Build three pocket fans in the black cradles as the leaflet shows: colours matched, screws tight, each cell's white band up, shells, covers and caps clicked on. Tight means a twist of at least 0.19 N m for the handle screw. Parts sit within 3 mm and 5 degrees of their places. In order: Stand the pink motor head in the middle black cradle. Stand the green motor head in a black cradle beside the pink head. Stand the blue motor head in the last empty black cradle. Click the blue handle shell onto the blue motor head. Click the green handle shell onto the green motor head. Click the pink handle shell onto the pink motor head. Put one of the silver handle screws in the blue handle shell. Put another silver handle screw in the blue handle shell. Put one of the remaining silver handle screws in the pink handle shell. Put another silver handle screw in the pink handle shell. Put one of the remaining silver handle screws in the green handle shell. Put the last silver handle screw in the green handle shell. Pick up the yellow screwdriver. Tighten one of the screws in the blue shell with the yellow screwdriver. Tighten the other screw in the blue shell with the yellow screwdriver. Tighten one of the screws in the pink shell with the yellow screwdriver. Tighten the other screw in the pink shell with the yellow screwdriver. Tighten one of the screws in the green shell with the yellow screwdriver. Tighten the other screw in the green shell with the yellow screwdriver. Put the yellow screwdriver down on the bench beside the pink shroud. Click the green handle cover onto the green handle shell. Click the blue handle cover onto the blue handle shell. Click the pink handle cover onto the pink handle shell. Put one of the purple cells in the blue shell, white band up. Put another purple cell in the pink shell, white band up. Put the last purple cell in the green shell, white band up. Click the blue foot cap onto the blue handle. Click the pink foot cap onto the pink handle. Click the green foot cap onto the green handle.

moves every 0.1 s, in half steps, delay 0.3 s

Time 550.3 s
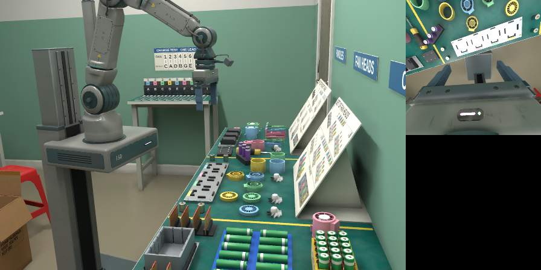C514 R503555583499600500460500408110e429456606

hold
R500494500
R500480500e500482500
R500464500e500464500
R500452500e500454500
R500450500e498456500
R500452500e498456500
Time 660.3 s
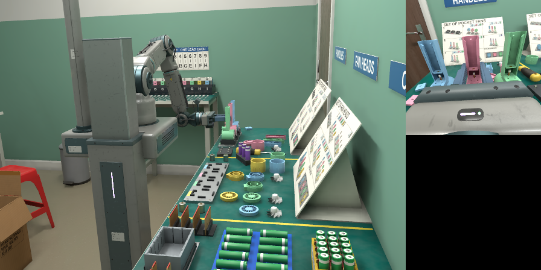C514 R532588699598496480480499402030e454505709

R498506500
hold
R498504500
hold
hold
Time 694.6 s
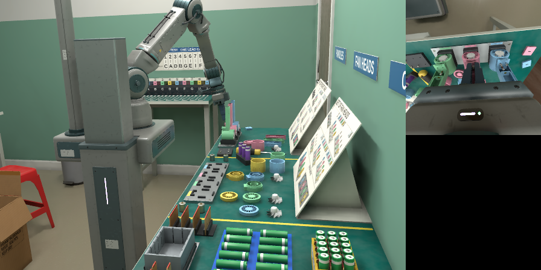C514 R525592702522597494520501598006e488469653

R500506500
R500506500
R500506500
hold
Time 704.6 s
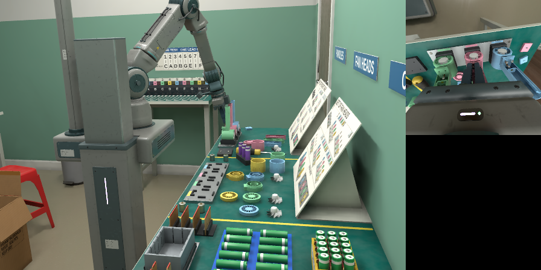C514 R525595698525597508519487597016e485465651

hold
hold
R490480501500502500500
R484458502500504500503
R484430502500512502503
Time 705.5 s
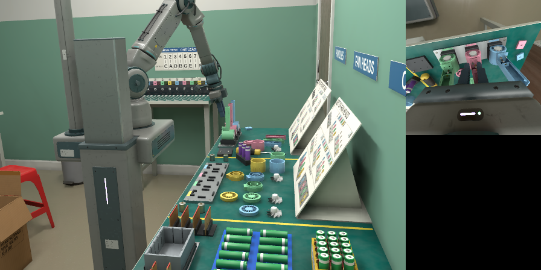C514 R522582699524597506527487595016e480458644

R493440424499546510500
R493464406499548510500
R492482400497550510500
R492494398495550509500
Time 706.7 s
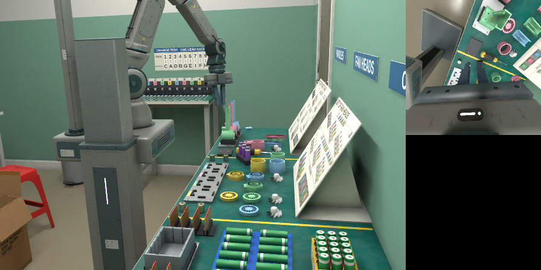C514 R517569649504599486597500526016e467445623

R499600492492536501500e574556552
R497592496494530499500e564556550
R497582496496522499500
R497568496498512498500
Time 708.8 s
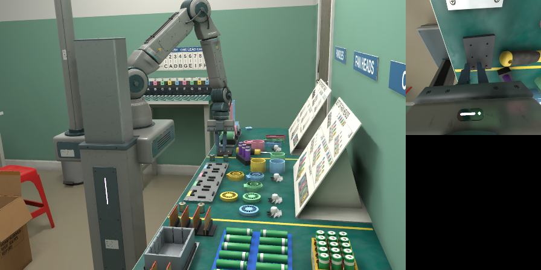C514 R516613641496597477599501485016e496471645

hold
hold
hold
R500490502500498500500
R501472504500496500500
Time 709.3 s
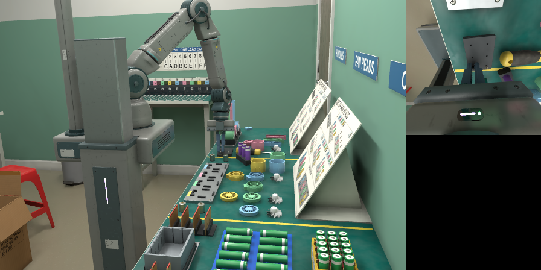C514 R516613641496597477599501485006e496471645

R499454510502488500500
R498444516504474501500
R500442526504460501500
R498440531504450501500
R497442535504442501500
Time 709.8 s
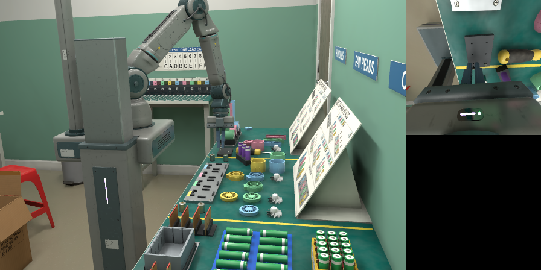C514 R516606643498597478600501491006e491464641

R497446535504440501500
R499454538504440501500
R500460542504442501500
R499470547502442500500
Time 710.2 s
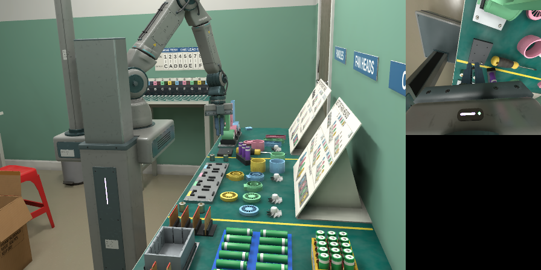C514 R515594649504598481596501529006e483456635

R497478553502440498500
R496488559499440496500
R495494563499440496500
R493500566497444496500
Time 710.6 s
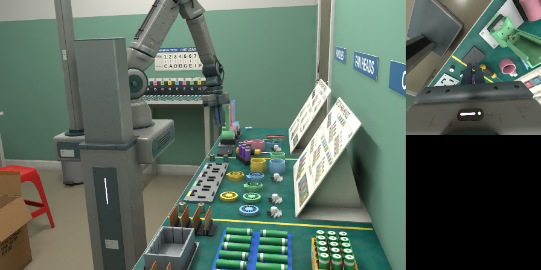C514 R515586658511599487575501566006e479453632

R493500566497446494500
R497504565497454494500
R503512562497464496500
R512522545500478498500
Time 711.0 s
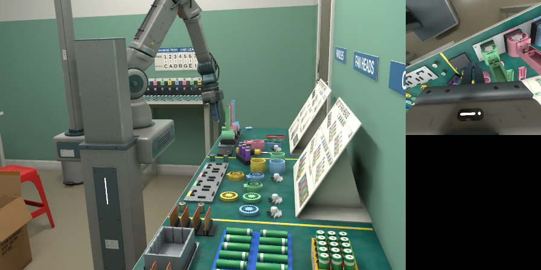C514 R514585672518598492541500591006e478454637

R521532519
R518528501
R510516499
hold
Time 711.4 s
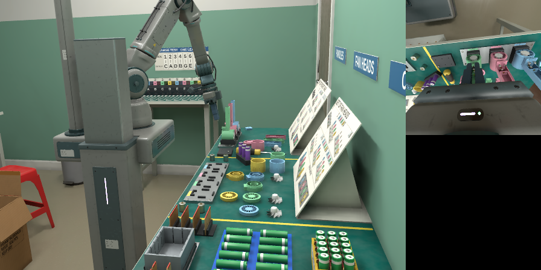C514 R515589683522597495520501598006e481458643

hold
hold
R510502497
R520502495
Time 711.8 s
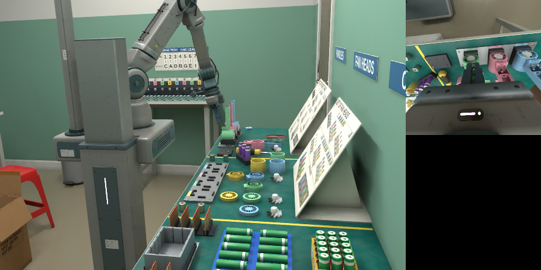C514 R517592682522597495520500598006e483460644

R522504495
R516504498
R508506499498500498500
R502506500
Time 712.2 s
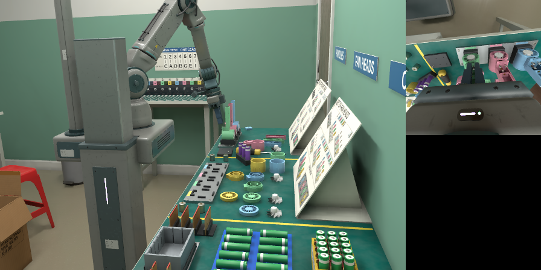C514 R520592682522597495520500598006e484461643

R500506500
R500506500
R500506500
hold
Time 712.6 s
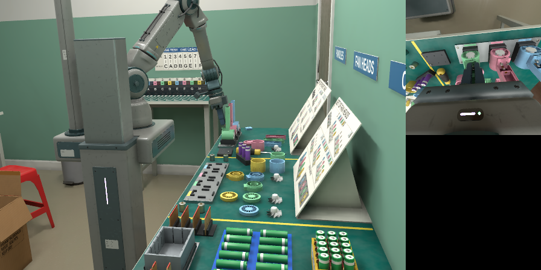C514 R521593682522597494520501598006e485462644

R500504500
hold
R500502500
hold
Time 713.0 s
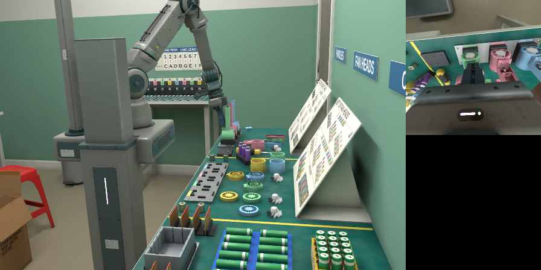C514 R521594682522597494520501598006e485462645

hold
R500500500500500500510
R500500500500500500507
hold
hold
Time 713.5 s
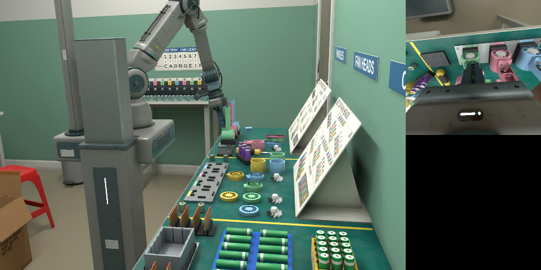C514 R521595682522597494520501598011e485462645

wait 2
R490480501
R484458502
R484430502
R490412499
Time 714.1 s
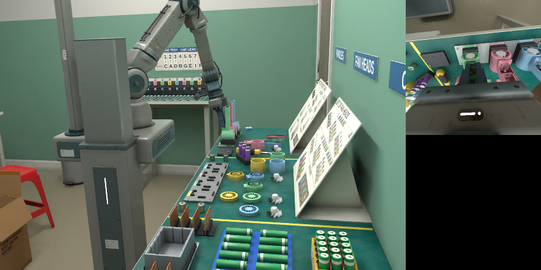C514 R521593682522597494520501598013e484461644

R497396490500498502500
R498392472
R501412437500498500500
R503440405500498500500
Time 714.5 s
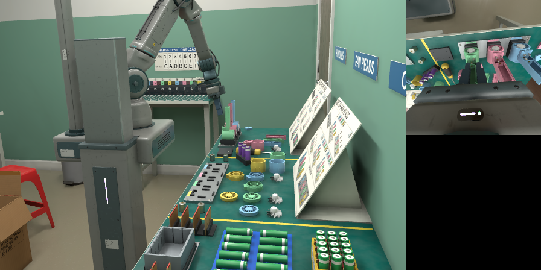C514 R519576681522597495519501598013e476452634

R504470386
R505494380500498500500
R504524384
R505548392498498500500
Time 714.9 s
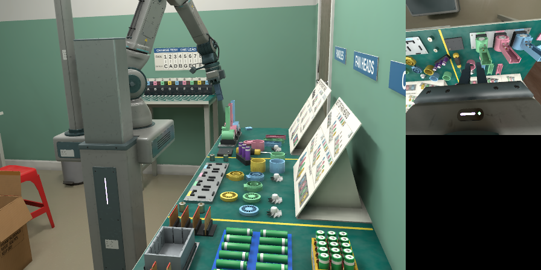C514 R519562664522597495518501598013e463443620

R503578419
R503602449500498500500
R503614477500498500500
R501610494e580552582
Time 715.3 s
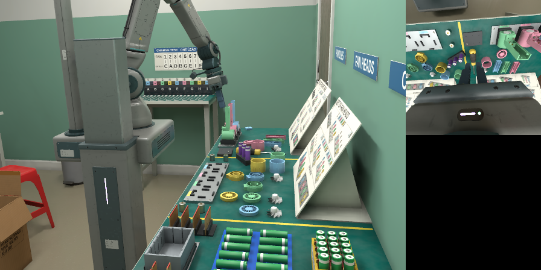C514 R520571642522597495517501599013e464443615

R498584502e554546583
R501556504e524536583
R496542501500498502500e502534599
R498542500e487544621
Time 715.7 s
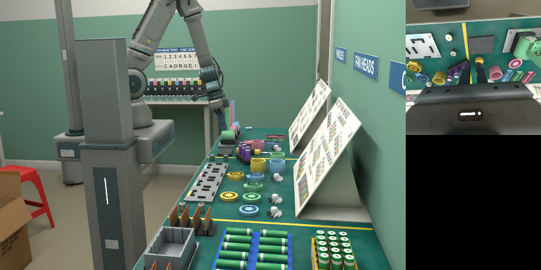C514 R520593639522598496516501599013e480453629

R506542501498500498500e485554621
R510542501
R508526499500500498500
R504510497
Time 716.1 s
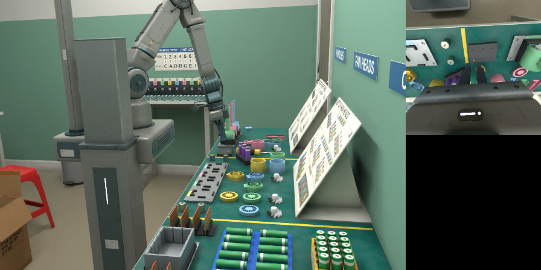C514 R520602639521598496515501599013e479462651

R502500498
hold
R500502502
R502512500
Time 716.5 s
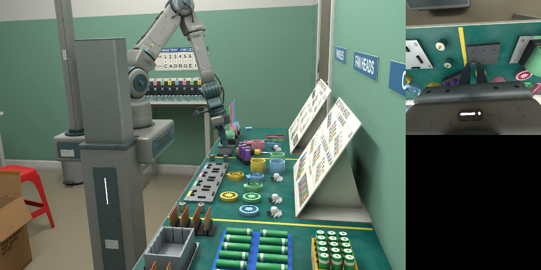C514 R521606639522598496515501599013e480466658

R504524499500502500500
R506528501
R506526499
R504520497
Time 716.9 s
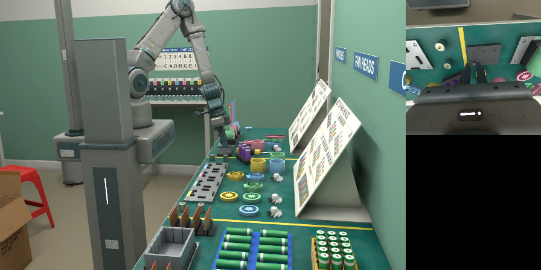C514 R521608639522598496515501599013e480469661

R502514500
R502508502
hold
R500500498
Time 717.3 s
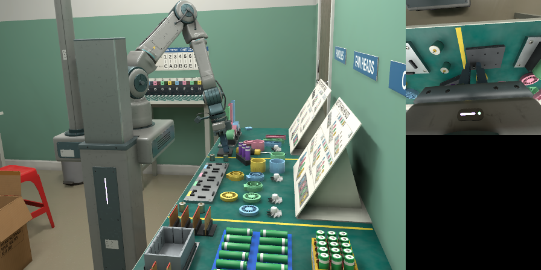C514 R522612639522598495516501599013e482475665

hold
hold
hold
R500500500500500500487
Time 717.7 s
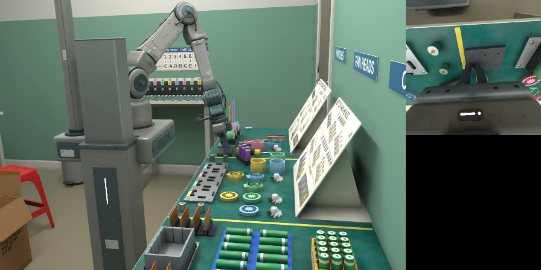C514 R522613639522597495516501599013e482475666

hold
hold
hold
R500488500
R500468500
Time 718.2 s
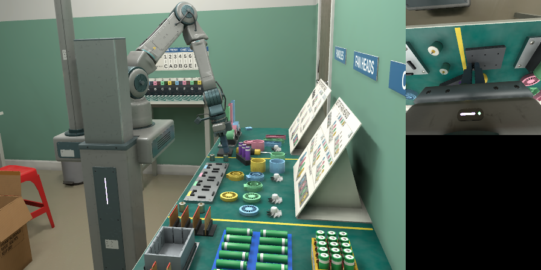C514 R522613639522597495516501599006e482475666

R500452500
R500446500502500500500
R498444500504502499500
R499446504504502499500
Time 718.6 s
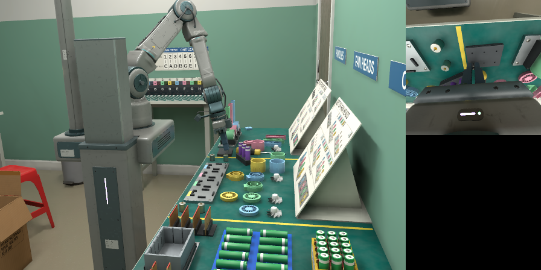C514 R522607639522597495516501599006e481468659

R500452512504500499500
R499456520504500499500
R495460525504502499500
R492462527504502499500
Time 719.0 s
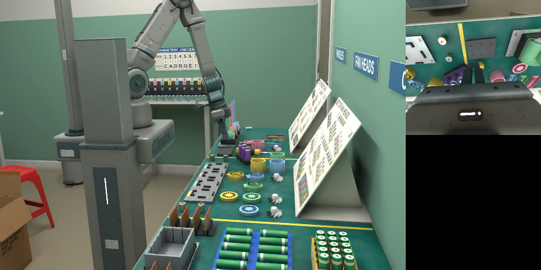C514 R522596640523597498516499599006e481456636

R487464540506500499500
R482470571508502501500
R474480605510502501500
R472492617510502499500
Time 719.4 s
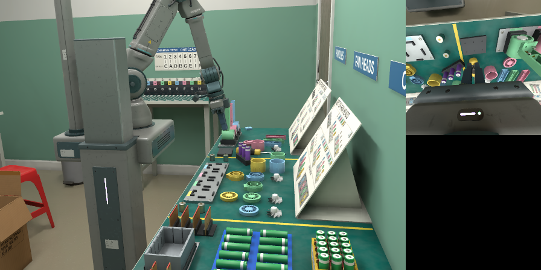C514 R521588646523597500517495598006e478450624

R473502611510502499500
R481510596
R493516576504502499500
R508528543
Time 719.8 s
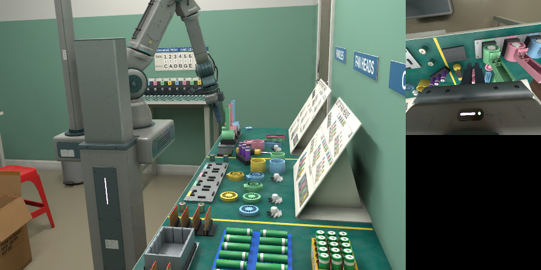C514 R515586668524597506519489598006e476451631

R516532516502500500500
R514520500
R506506499
hold
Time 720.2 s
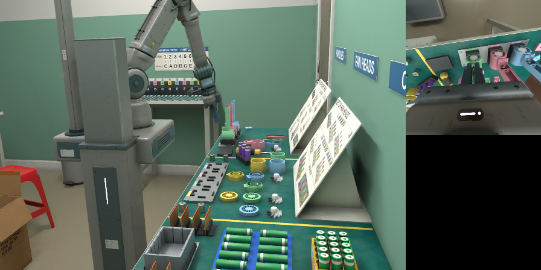C514 R516591679524597508520487597006e479456640

hold
R510502497
R516502496
R518504495
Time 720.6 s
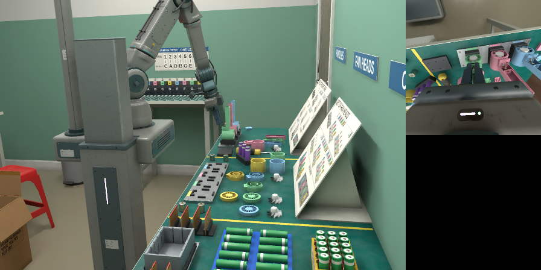C514 R517592679524597508519487597006e479456641

R514504496500500498500
R510506497
R502506500
R500506500
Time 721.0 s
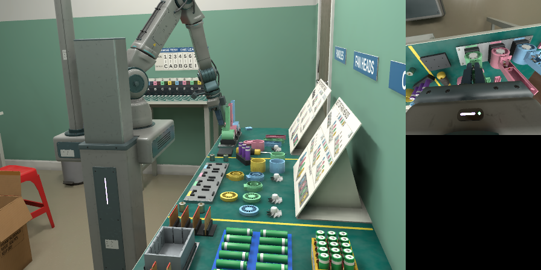C514 R520592678525597508520487597006e481457640

R500506500
R500506500
hold
R500504500
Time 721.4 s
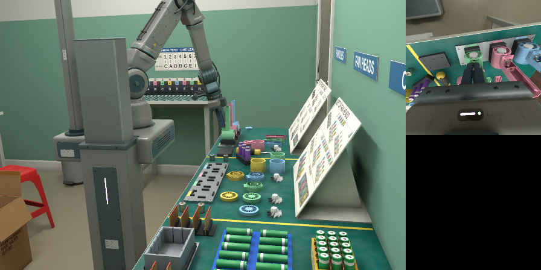C514 R520594678525596508519487597006e481458642

hold
hold
hold
R500502500500500500510
